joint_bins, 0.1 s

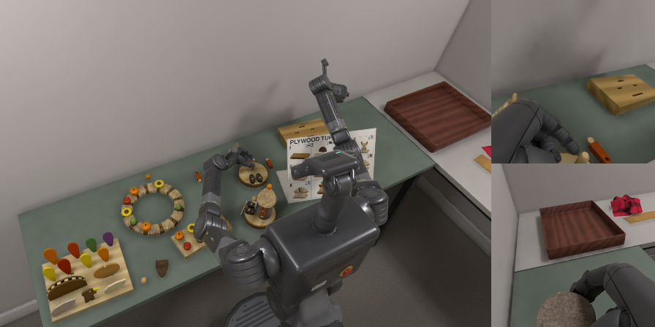R joints 67 30 -18 55 -18 -97 114, 624 -578 276, 55 -33 -77, -52 -86 0, 54, tips 16 10 124, 24 79 125, 6 79 125, -10 43 56, -22 42 51. L joints 51 -1 -41 49 81 -49 6, 567 -140 82, -35 -74 -57, -91 42 0, 14, tips 15 -26 124, 15 -66 125, 6 -44 74, -10 -40 66, -22 -39 60. Torso joints 329. Base. Camera -370 525 1374, 55 -37 -75, -49 -87 7

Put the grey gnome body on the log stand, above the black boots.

128 128 128 128 128 128 128 105 128 128 128 128 128 128 128 128 128 128 128 128 128 128 128 128 128 128 128 128 128 128 25 128 127 128 128 129 128 128 128 128 128 128 128 128 128 128 128 128 128 128
